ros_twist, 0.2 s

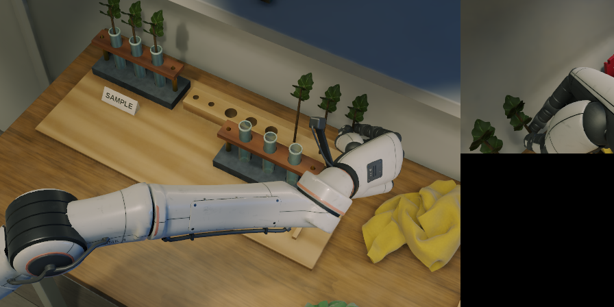R 659 -624 159, 76 32 -57, 39 -92 0, 0, tips 21 54 177, 23 76 179, 9 61 95, -14 57 85, -30 57 77. Camera -172 -603 1194, 56 15 -81, 26 -97 0

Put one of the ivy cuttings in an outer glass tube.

twist: {linear: {x: 0.001, y: 0.003, z: 0.094}, angular: {x: 0.00, y: 0.00, z: 0.00}}
gripper: {position: 0.000}
thumb: {thumb_x: 0.000, thumb_y: 0.000, thumb_z: 0.000}
index: {index_x: 0.000, index_y: 0.000, index_z: 0.000}
middle: {middle_x: 0.000, middle_y: 0.002, middle_z: -0.007}
ring: {ring_x: 0.001, ring_y: 0.000, ring_z: -0.005}
little: {little_x: -0.001, little_y: 0.003, little_z: -0.005}
